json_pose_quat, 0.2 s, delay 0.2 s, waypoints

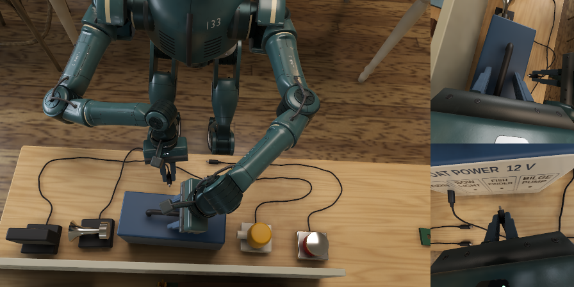R 480 -26 72, 43 8 -90, 18 -98 0, 13. L 601 6 155, 4 -50 -87, -100 -8 0, 47. Base. Camera 767 66 959, -41 3 -91, -6 100 6
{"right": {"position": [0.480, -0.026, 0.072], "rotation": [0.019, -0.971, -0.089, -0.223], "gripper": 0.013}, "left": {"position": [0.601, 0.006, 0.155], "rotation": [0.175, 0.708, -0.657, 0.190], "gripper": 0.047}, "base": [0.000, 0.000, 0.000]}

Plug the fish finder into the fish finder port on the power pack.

{"right": {"position": [0.491, -0.025, 0.065], "rotation": [0.006, -0.975, -0.025, -0.220], "gripper": 0.000}, "left": {"position": [0.601, 0.003, 0.140], "rotation": [0.170, 0.709, -0.661, 0.179], "gripper": 0.048}}
